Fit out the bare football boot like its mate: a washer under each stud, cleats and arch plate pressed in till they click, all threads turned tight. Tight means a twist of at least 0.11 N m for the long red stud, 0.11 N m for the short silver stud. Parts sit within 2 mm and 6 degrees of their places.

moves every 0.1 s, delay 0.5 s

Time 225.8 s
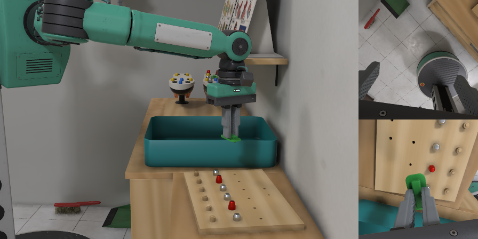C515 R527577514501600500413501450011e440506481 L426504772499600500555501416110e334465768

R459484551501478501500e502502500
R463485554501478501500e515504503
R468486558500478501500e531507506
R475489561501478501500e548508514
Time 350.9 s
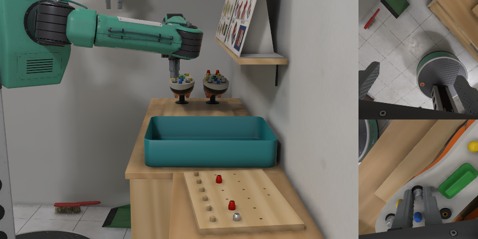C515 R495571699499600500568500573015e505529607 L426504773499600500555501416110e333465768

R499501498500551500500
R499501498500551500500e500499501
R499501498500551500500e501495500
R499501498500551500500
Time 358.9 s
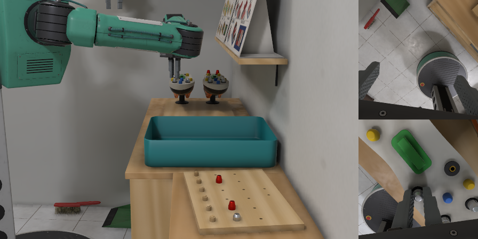C515 R495572700500600501577501436015e505528606 L426504773499600500555501416110e333465768

R499499498500550500500
R499499498500550500500
R499499498500550501500
R499499498500549501500
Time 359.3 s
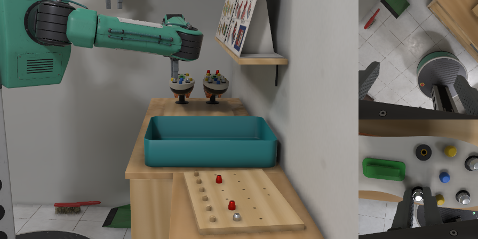C515 R495572699500600501510501401015e505531607 L426504773499600500555501416110e333465768

R499499498500533500500
R499499498500513500500
hold
hold
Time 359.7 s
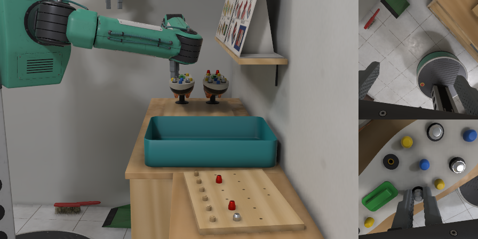C515 R495572699500600500438500422015e504533607 L426504773499600500555501416110e333465768

R499499499500499500510
R499499499500499500508
R500499498500498500500
R500499498500482500500
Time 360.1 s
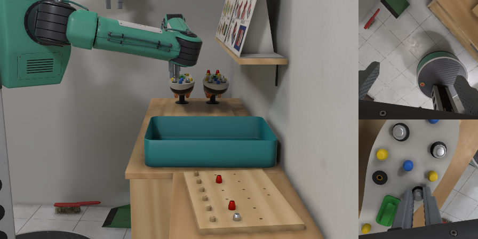C515 R495572699500600500417500444015e504535607 L426504773499600500555501416110e333465768

R500499499500462500500
R500499499500452500500
R499499499500450500500
R499499499500449500500
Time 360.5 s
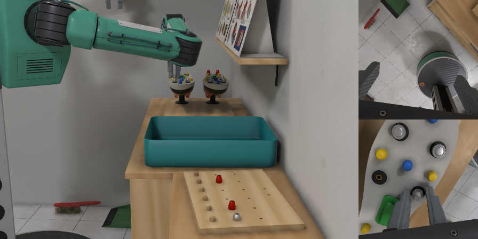C515 R495572699500600500418500443023e504534608 L426504773499600500555501416110e333465768

R500499499500449500500
R500499498501449500500
R500499498501450500500
R500499499500450500500
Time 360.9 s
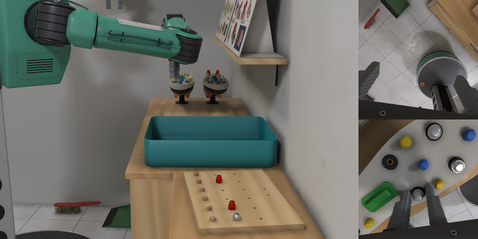C515 R495572699500600500462500408023e504533607 L426504773499600500555501416110e333465768

R500499499500449500500
R499499499500449500500
R499499498500450500500
R500499498501450500500
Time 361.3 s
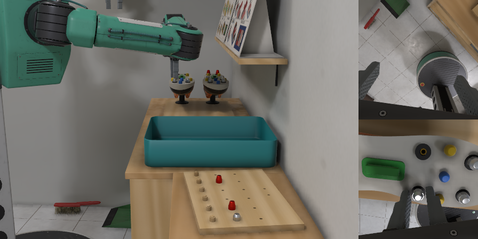C515 R495572699500600501546501411023e505529606 L426504773499600500555501416110e333465768

R500499499501449500500
R500499499500449500500
R500499499500449500500
R499499498500449500500
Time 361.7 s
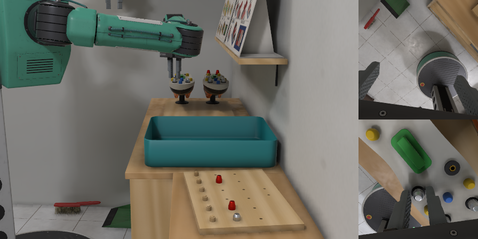C515 R494572699499600500595501470023e505527607 L426504773499600500555501416110e333465768

R499499498500450500500
R500499498501449500500
R500499499501449500500
R500499499500449499500
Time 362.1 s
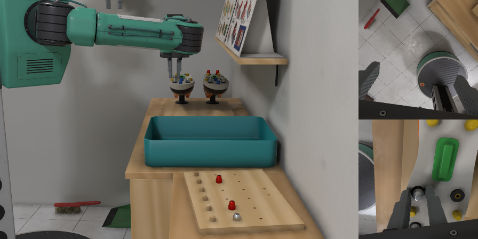C515 R495572699499600500589501546023e506525606 L426504773499600500555501416110e333465768

R500499499500450499500
R499499499500449500500
R499499498500449500500
R500499498500450500500
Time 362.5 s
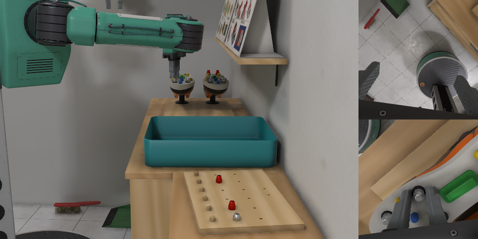C515 R495572699499600501531500595023e506523606 L426504773499600500555501416110e333465768

R500499498500451500500
R500499499500467500500
R500499499500487500500
hold
